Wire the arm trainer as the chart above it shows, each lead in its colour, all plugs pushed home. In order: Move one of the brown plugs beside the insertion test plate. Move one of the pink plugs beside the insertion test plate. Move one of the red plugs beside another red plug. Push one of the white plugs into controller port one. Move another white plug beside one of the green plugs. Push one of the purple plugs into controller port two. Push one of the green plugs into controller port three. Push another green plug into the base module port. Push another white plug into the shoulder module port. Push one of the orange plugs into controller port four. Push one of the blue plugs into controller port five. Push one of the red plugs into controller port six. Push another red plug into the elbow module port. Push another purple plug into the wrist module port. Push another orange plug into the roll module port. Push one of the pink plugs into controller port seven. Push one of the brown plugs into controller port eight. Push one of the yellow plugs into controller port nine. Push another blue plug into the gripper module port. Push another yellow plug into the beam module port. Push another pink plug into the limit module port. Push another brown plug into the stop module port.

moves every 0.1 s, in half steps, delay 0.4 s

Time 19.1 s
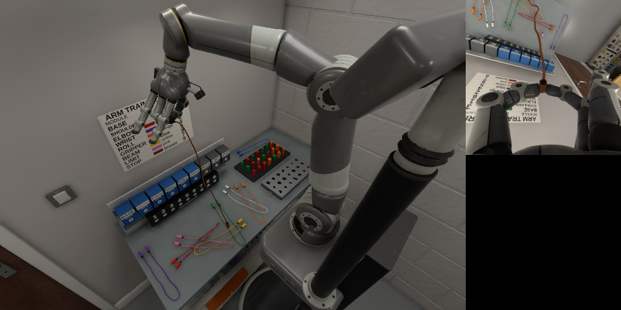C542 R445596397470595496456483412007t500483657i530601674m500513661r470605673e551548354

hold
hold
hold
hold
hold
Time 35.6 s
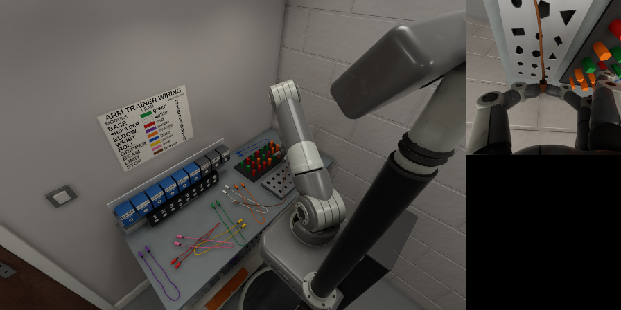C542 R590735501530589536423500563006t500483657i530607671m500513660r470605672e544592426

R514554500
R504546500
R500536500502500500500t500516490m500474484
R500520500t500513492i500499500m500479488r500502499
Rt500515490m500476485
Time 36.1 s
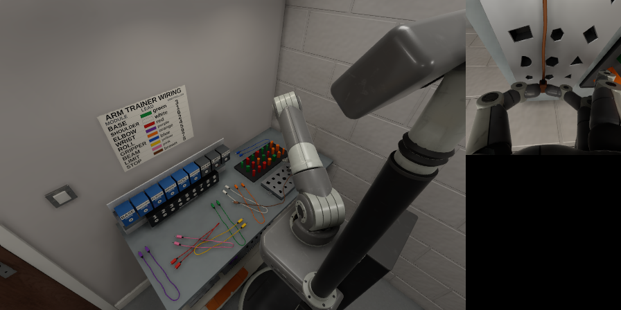C542 R603753500531586540432491573006t500483657i530607671m500513660r470605672e550608435

Rt500516490m500474483r500502498
Rt500517489i500498501m500472482
Rt500513492i500501500m500478487r500501499
Rt500505497m500492496
Rt500499500m500500501r500498502
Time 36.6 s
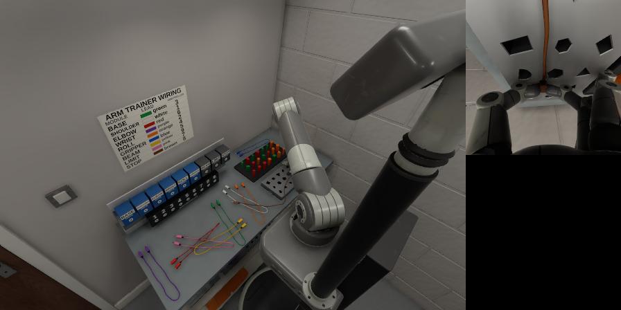C542 R604760501530586541432490572006t500483656i530610669m500513660r470606672e551614438

Rt500498500m500501500r500498502
R502508496t500496501i500499500m500502500r500499501
Rt500495501m500503500
Rt500489503i500503498m500510499r500507495
Rt500488503i500510492r500511492
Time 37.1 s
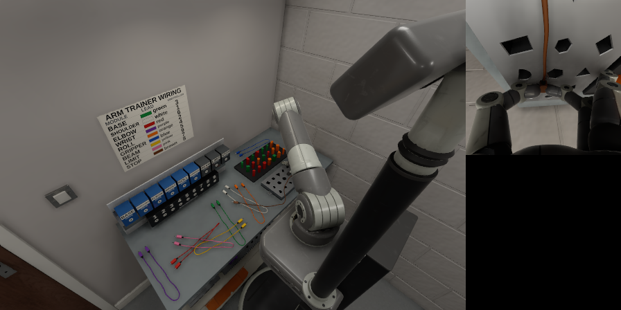C542 R604760501530586541432490572008t500483656i530610669m500514661r470607671e551614438

Rt500488503i500511492m500505499r500509494
Rt500489504i500513489r500514489
Rt500490504i500509492r500510492
Rt500491505
R502506498t500491505r500504496
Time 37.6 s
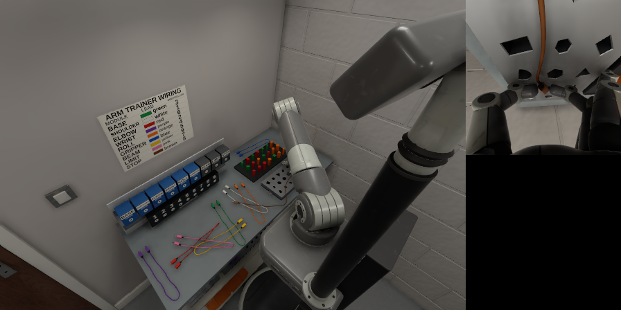C542 R604760501531586541432490573022t500478655i530612667m500523660r470610669e551614438

R502492498t500492505
R502474498t500493505
R492446499504498502500t500499502r500505496
R475428497506494503500t500507499m500499500
R449428496511488507500t500508497r500503497
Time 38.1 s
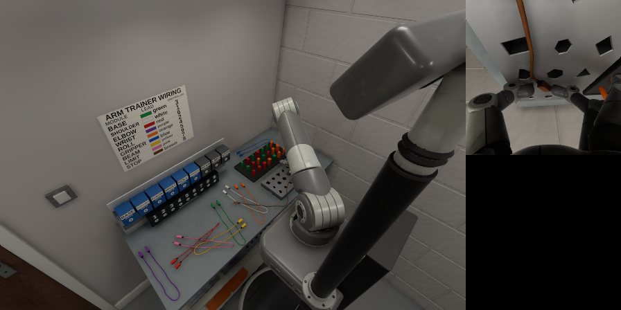C542 R603760501531586540432491573029t500472656i530624657m500524660r470622659e549614438

R429440492515484508500t500507498
R416452487517482508500
R406462484517480510500
R401472481517478512500e498466478
R403482477515476512500e500476484
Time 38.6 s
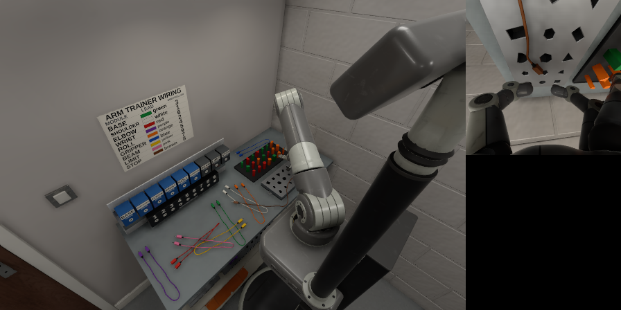C542 R598746500527585546429485569029t500471659i530624657m500523660r470625657e550600432

R403492475515476512500e499488492
R399498475514476515500
R400500473512476515500
R402500471512474515500
R402502469510472515500
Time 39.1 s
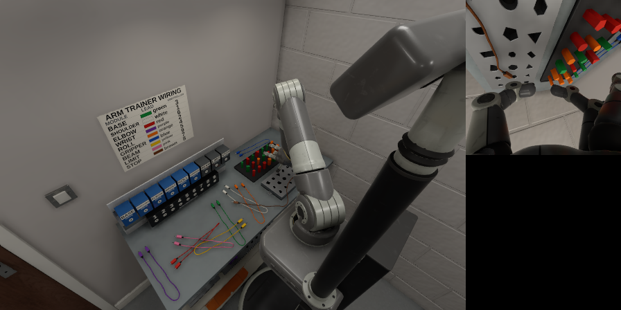C542 R572735496508578562419469550025t500474658i530624657m500523660r470625657e546589425

R404502466508472517500
R404502464508472517500
R406502464506470515500
R405502462504470514500
R407502458502468514500
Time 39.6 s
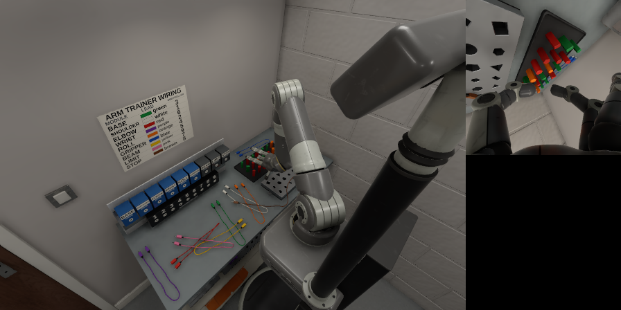C542 R544735488483570570415454526025t500474658i530624657m500523660r470625657e545589425

R406502454501468512500
R410500454499468510500
R412502449499466508500
R414502447499466508500
R415500445496466504500
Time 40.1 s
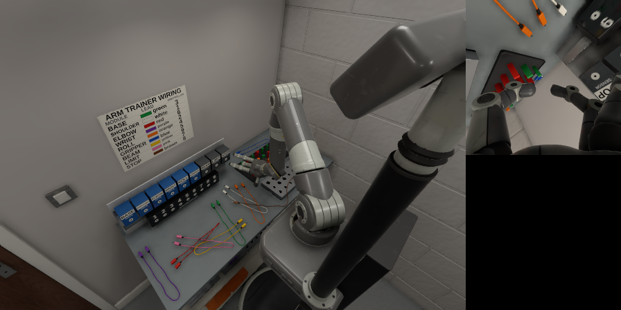C542 R517735478455562564419442501025t500474658i530624657m500523660r470625657e545593427

R417500443496466502500
R417500439498466500500
R421500436498466496500
R424498434499466494500
R426500430501466492500
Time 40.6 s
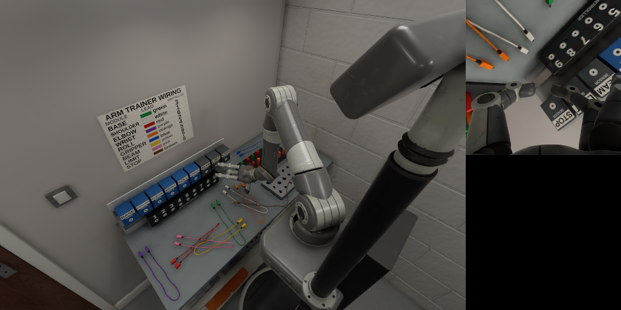C542 R492735463434559546427436477025t500474658i530624657m500523660r470625657e539595427

R427500426503466490500
R429500423505466487500
R431500421506468485500
R433500421508470483500
R435506419512470483500
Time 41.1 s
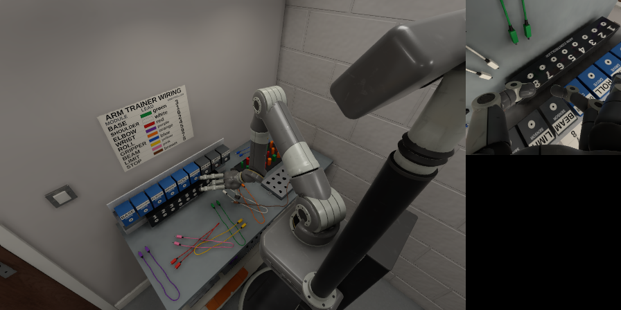C542 R470735444425562523435439455025t500474658i530624657m500523660r470625657e528593421

R436512416514472482500
R440518416516474482500
R442524416518476480500e424500412
R446530415520478480500e421508400
R448536415522478481500e424516392
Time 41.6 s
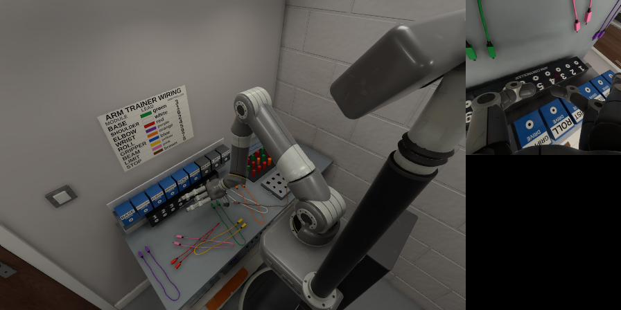C542 R451736422430572506445452432025t500474658i530624657m500523660r470625657e512589408

R453542421522480483500e427524385
R460542430520484484500
R472534447517490488500
R480522464513494493500
R490510483
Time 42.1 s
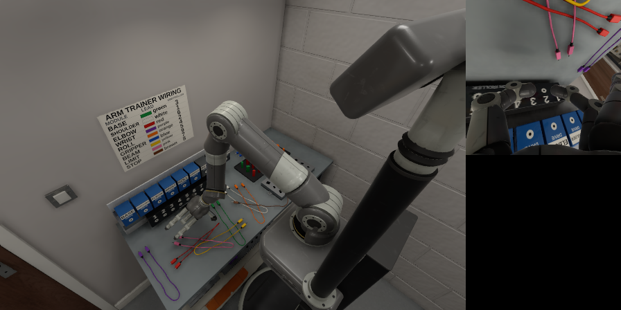C542 R436744399443582504457475413025t500474658i530624657m500523660r470625657e492590383

hold
hold
hold
R500502500500494500500
R500506500500488500500
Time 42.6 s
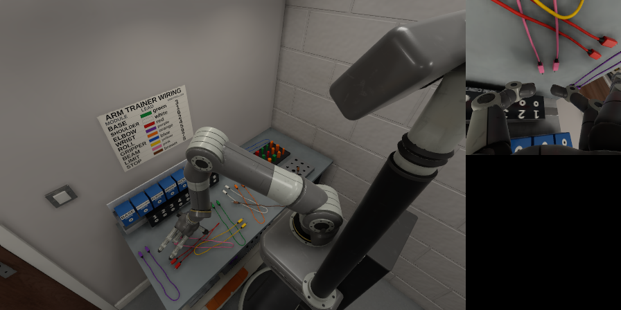C542 R428751386450586510464490407025t500474658i530624657m500523660r470625657e481596362

R498508502500482500500
R496508502500476500500
R496508502500474500500
R496510502500472500500
R496510502500472500500
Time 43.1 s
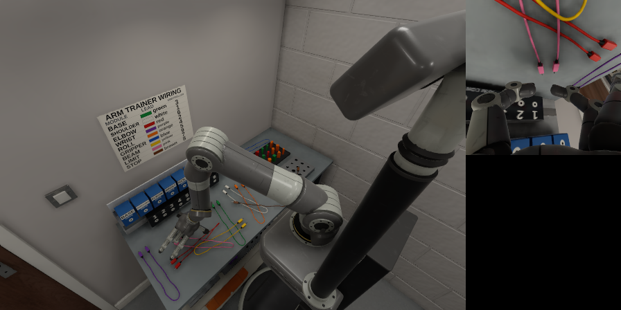C542 R428752386450586509468491406025t500474658i530624657m500523660r470625657e481597364

R496510502500472500500
R498510500498472500500
R496510502498472500500
R496510502498472500500
R496510502500472500500
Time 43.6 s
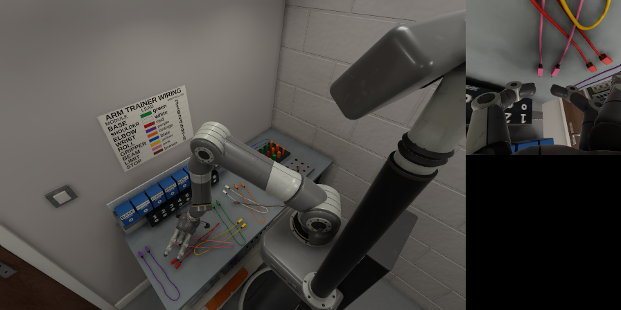C542 R427755386450586497492492401025t500474658i530624657m500523660r470625657e482599374

R496510502500472500500
R496510502498472500500
R496510502498472500500
R498516502500474500500
R498528500500480500500
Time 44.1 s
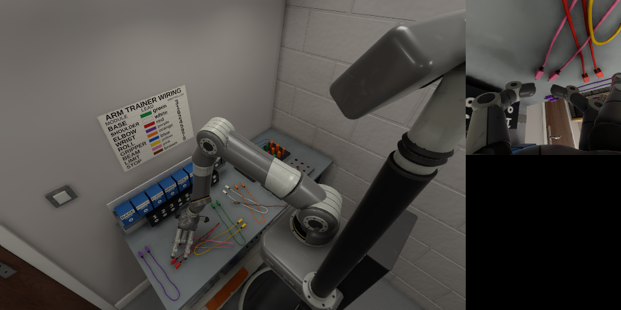C542 R426758386452586483519492402025t500474658i530624657m500523660r470625657e485603386

R498540500500486498500
R498538500500492500500
R500528500
R502514500500500500500
R504512498
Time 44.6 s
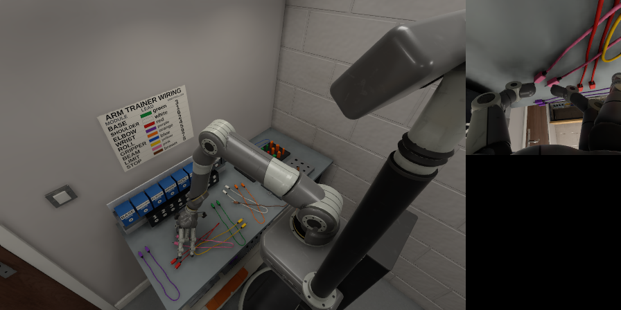C542 R425762387458586472542491410025t500474658i530624657m500523660r470625657e484610391

hold
Rt500498502
hold
Rt500497503
R504510496t500502502m500495500
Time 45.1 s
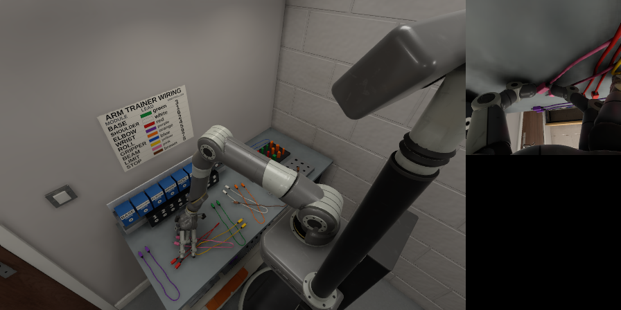C542 R425767387459586471546492412024t500476656i530625657m500523660r470625657e483615392

R499512494
R497514492t500503502m500495500
Rm500495500
Rm500495500
Rt500501502m500499500
Rt500498502m500498499
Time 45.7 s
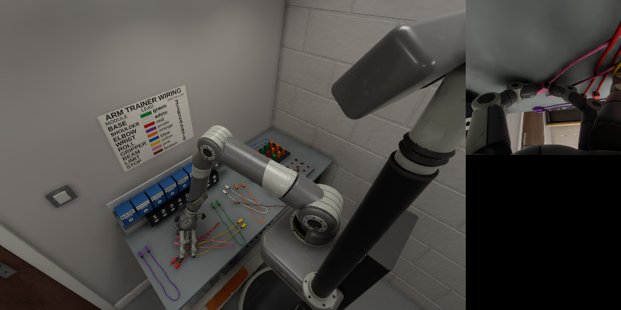C542 R424768387459587471546492411018t500478656i530625656m500519660r470625657e483615391

Rt500505499i500495505m500487493r500495504
Rt500512495i500493506m500477485r500493506
Rt500516493m500474483r500492506
Ri500493506m500475484r500492506
Rt500516494i500493506r500492506
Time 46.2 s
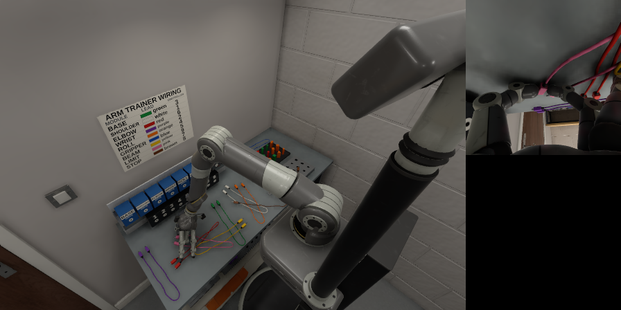C542 R424768387459587471546492411012t500480655i530625656m500515660r470624657e482615391

Rt500516493i500492506m500474483r500492505
Rr500492505
Rt500516493m500473482r500492505
Ri500492506r500492505
R500510496r500492505
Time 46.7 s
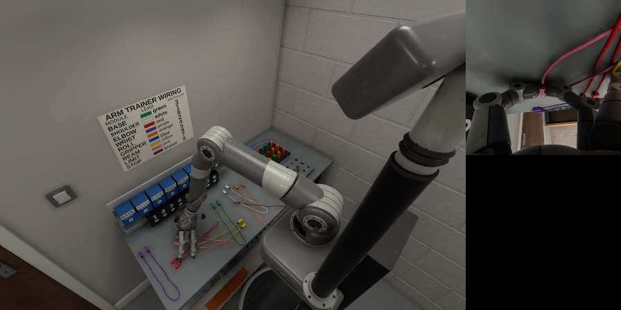C542 R424768387460587470546491412007t500482655i530623659m500512659r470612666e482615391

R500500496t500517492r500492504
R500486496
R498468498i500492506m500472481r500496502
R498456500i500492505
R500454500t500513493i500492505m500477485r500496501
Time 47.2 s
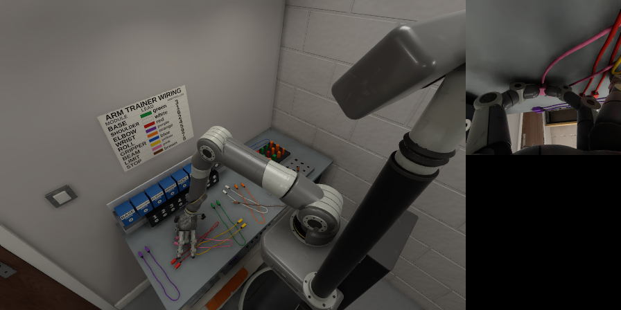C542 R425768386460587470546490412006t500482655i530621660m500512659r470600674e482615391

R500462500t500510496i500492505m500482489r500495502
Rt500507497i500492505m500486492
R500496500i500492505r500499500
Ri500492504r500502499
Ri500493504
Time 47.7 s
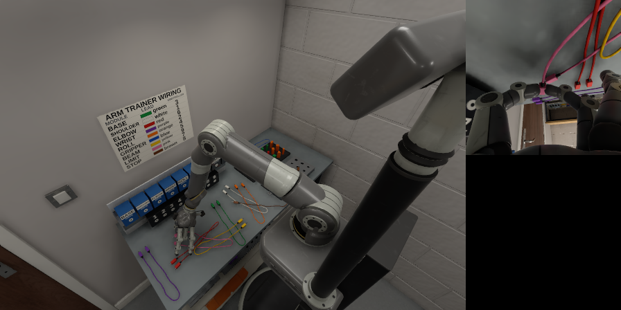C542 R424758386459586470545491411006t500482656i530609668m500512660r470593677e484608389

Ri500493503r500503499
R498494498
R491480491
R482460480498500502500
R472440467497498506500
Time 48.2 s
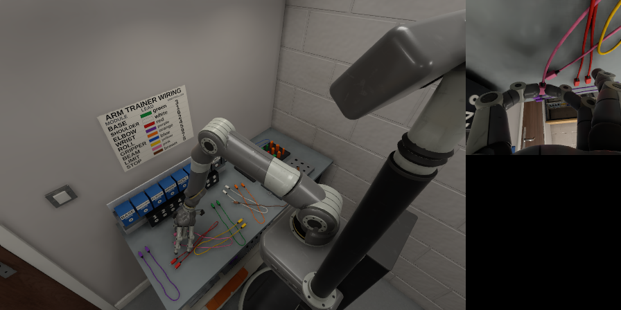C542 R424757386459586470546491411007t500482657i530597675m500512660r470593677e485605388

R465424458495496511500
R461416454493498511500
R461414454493498511500
R463410456495498509500t500508496i500501500
R471408457495498509500
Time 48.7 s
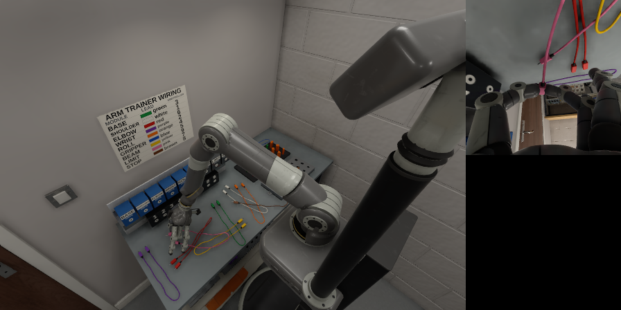C542 R419746380457584469547491412007t500482657i530594676m500512660r470594677e487599385

R479404460495498507500
R490400465496498504500t500509496m500485491
R503398472498498504500t500511495m500482489
R515398476t500513494m500479487
R526398483500500500500t500514492m500477484
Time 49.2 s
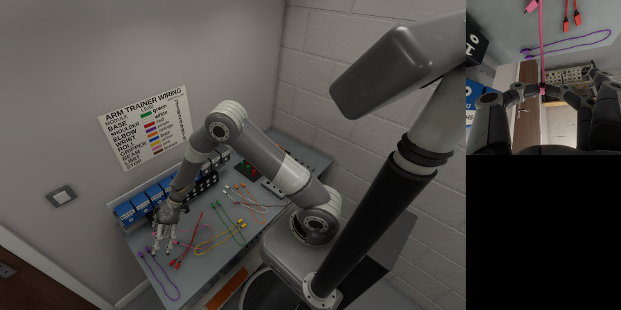C542 R410721368450579464549491413007t500482657i530595676m500512660r470594677e494585378

R537400488500502498500t500516491m500474482
R547404493502502496500t500517490m500472480
R554406498503502494500
R554408500503502494500
R554408500501504494500
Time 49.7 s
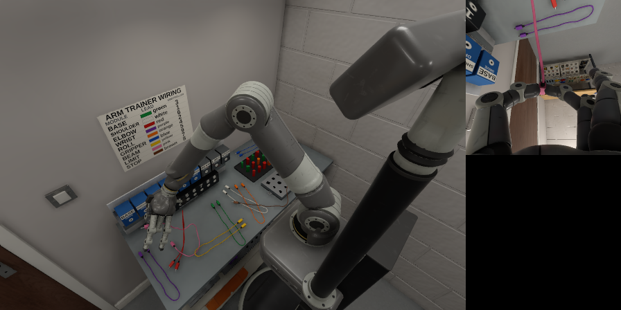C542 R413693361448577463549492413006t500482657i530595676m500512660r470594677e509567368

R553408502501504492500
R551408504503504492500
R545406507503506492500
R539406510501506492500
R534406512501506492500
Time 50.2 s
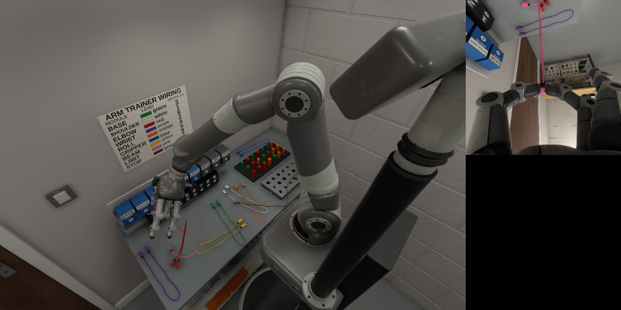C542 R428667360450580467545492411006t500483657i530595676m500512660r470594677e533552357

R530406515501508494500
R524406515500508496500
R520408518500508496500
R514410521500508496500
R509410523498508496500
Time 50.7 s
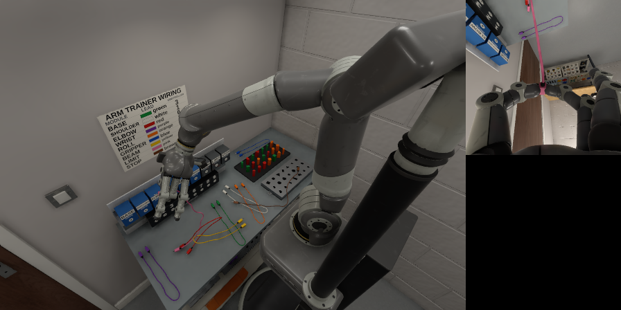C542 R439641363453583472539491408006t500483657i530595676m500512660r470594677e556547350

R505412524496508498500
R503414524496508498500
R503414526498508498500
R502424522498508500500
R502444516
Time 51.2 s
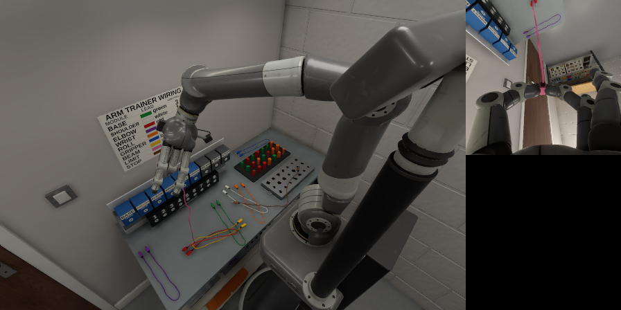C542 R444616368453584475531489406006t500483657i530595676m500512660r470594677e567547346

R501466510498502500500
R499486506
R498496502
hold
hold
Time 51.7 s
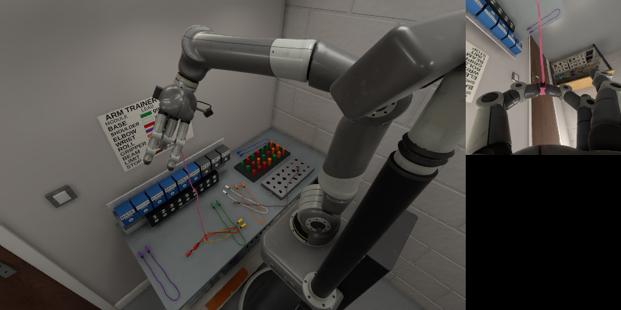C542 R445596373451584476525487404006t500483657i530595676m500512660r470594677e567547346

hold
hold
hold
hold
hold
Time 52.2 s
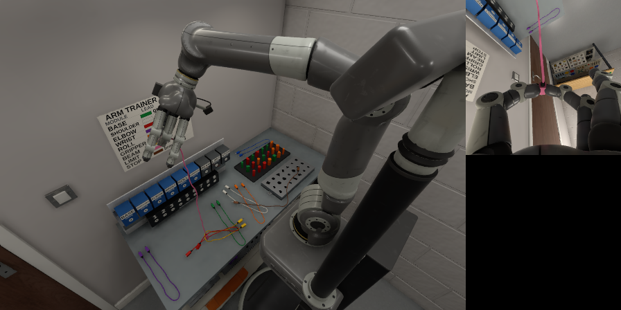C542 R445595373451584475525487404006t500483657i530595676m500512660r470594677e567547346

hold
hold
hold
hold
hold
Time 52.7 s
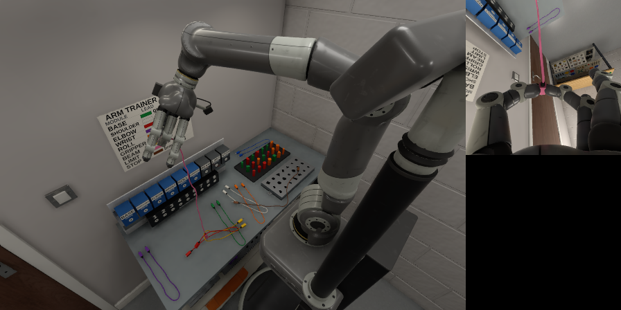C542 R445596373451584475525487404006t500483657i530595676m500512660r470594677e567547346

hold
hold
hold
hold
hold
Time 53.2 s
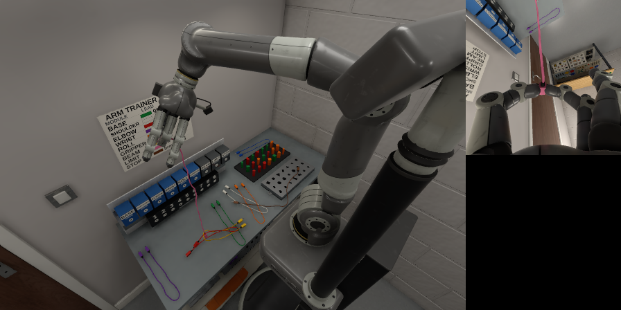C542 R445596373451584475525487404006t500483657i530595676m500512660r470594677e567547346

hold
hold
hold
hold
hold
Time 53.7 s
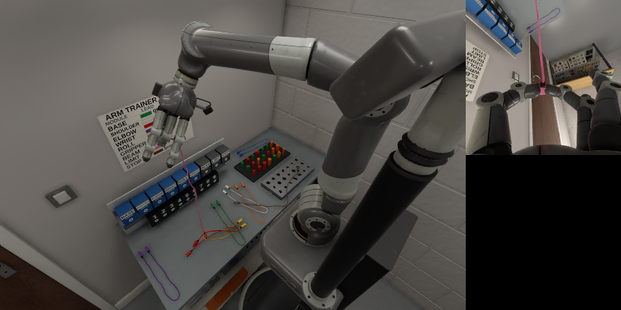C542 R445596373451584475525487404006t500483657i530595676m500512660r470594677e567547346

hold
hold
hold
hold
hold
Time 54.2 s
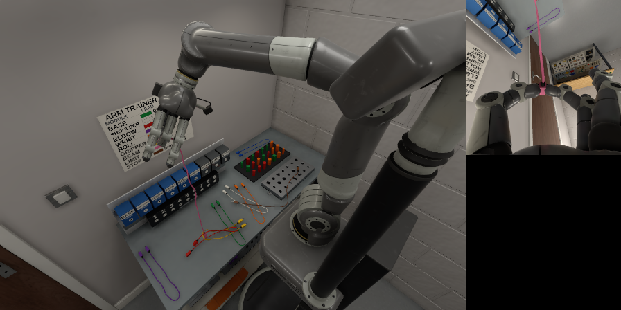C542 R445596373451584475525487404006t500483657i530595676m500512660r470594677e567547346

hold
hold
hold
hold
hold
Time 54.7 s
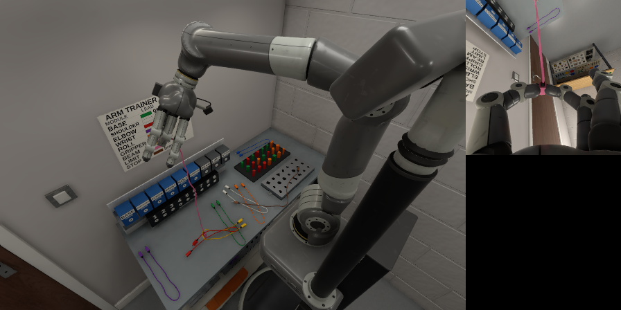C542 R445596373451584475525487404006t500483657i530595676m500512660r470594677e567547346

hold
hold
hold
hold
hold
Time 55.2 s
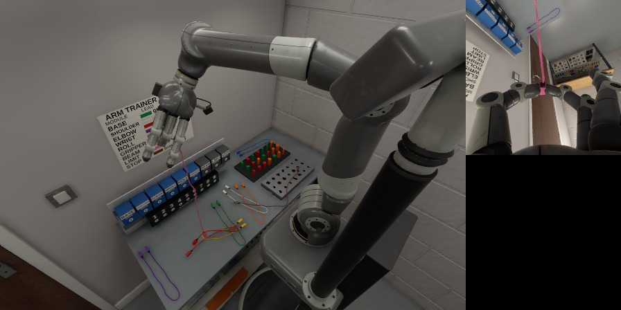C542 R445596373451584475525487404006t500483657i530595676m500512660r470594677e567547346

R511500513500506500500
R521500530502510500500
R533500545502514500500
R540500556502518500500
R545502559502520500500
R545502559502520498500t500516490i500499501m500474482
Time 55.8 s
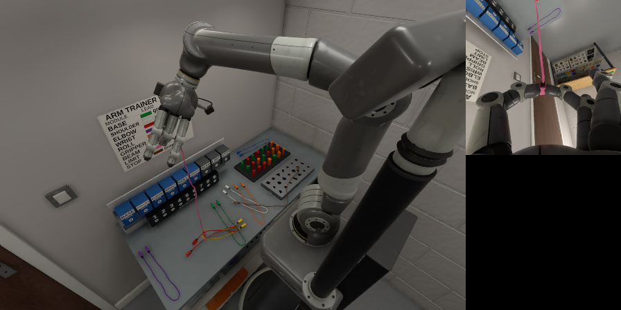C542 R446596375450584477522487403006t500483657i530595676m500512660r470594677e567547346

R545502557502520498500t500513493i500496502m500478487r500497501
R543502560502520498500t500509495m500483491r500496501e522502496
R543500560502520498500t500508496i500498501m500486492r500498501
R543500560502520498500i500501499m500484491r500501500
R543502560502520500500m500486492r500502499
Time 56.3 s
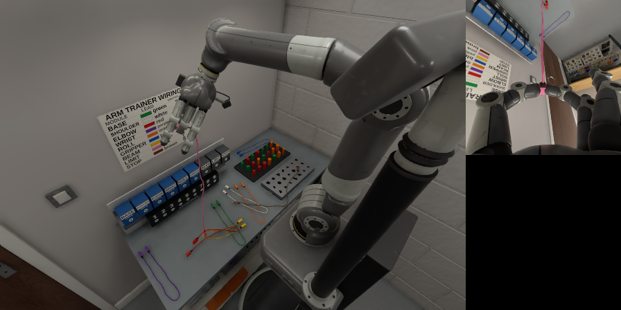C542 R457596391447584487505488401006t500483657i530594676m500512660r470594677e574547343

R540502556502520498500i500502499r500502499
R536500548502518498500
R526500535502512500500
R514500519502506500500
R505500506
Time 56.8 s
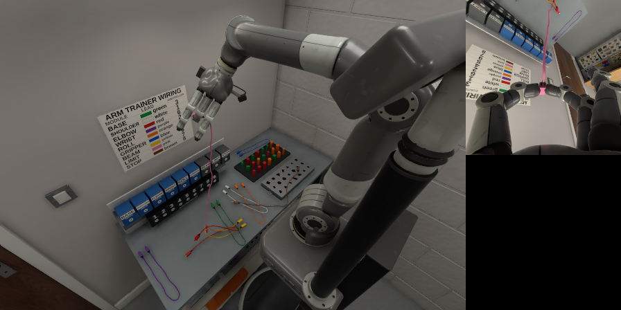C542 R469597408447585498486489402007t500482657i530592677m500512661r470592677e578548342

hold
hold
hold
hold
hold
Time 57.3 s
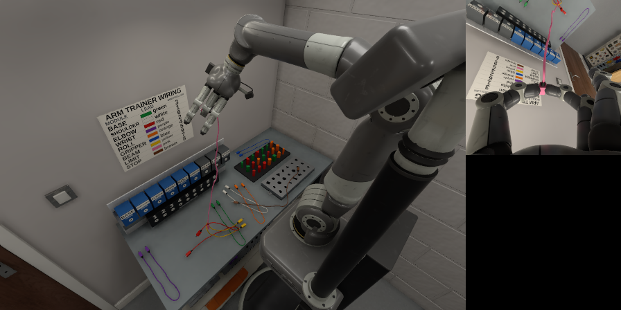C542 R474597414447585503479490403007t500482657i530594677m500512661r470593677e578548341

hold
hold
hold
hold
hold
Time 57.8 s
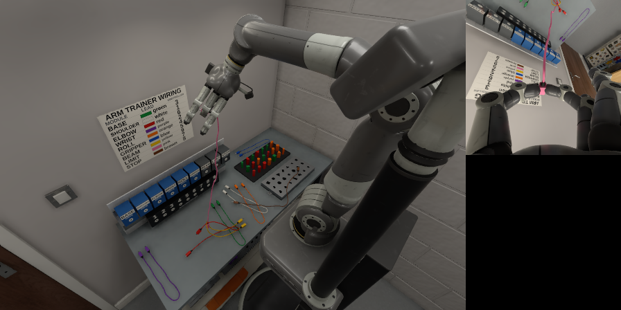C542 R474597414447585503479490403007t500482657i530594677m500512661r470593677e578548341

hold
hold
hold
hold
hold
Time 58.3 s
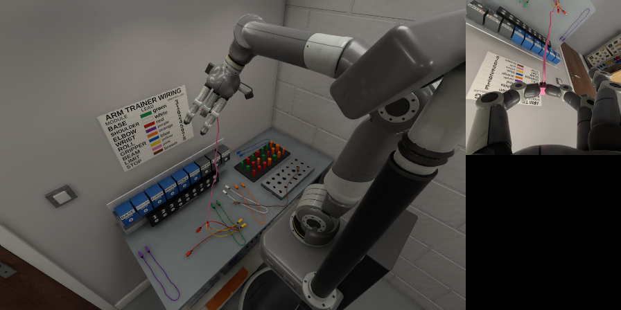C542 R474597414447585503479490403007t500482657i530594677m500512661r470593677e578548341

hold
hold
hold
hold
hold
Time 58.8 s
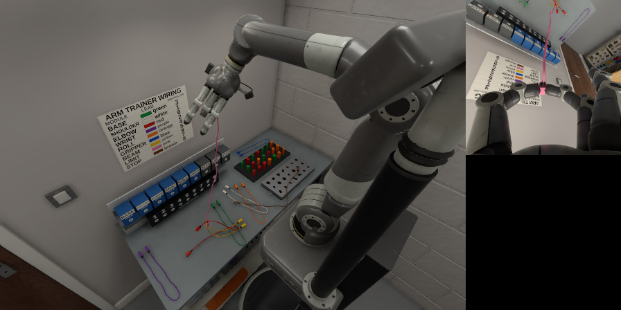C542 R474597414447585503479490403007t500482657i530594677m500512661r470593677e578548341

hold
hold
hold
hold
hold
